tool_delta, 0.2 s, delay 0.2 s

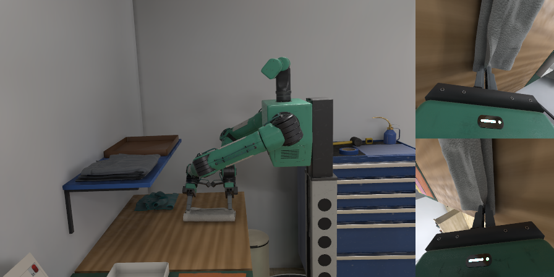R 81 716 1900, -4 76 -64, 5 65 76, 4. L -139 714 1920, -17 84 -52, -5 -54 -84, 4. Base. Camera 753, -1 18 98, 100 5 0

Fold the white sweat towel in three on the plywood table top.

R500502502500500500496 L500498503500500500496 B500500500
